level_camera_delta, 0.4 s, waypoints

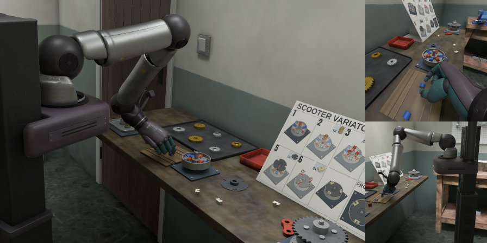R -9 589 1389, 41 82 40, 70 0 -72, 12, tips 15 28 124, 15 66 125, 7 43 74, -10 40 66, -22 39 59. Base. Camera 624, 2 33 94, 100 -7 0

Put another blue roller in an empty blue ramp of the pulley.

R503511501500500500501t500500500i499500500m499500500r500500499l500500499
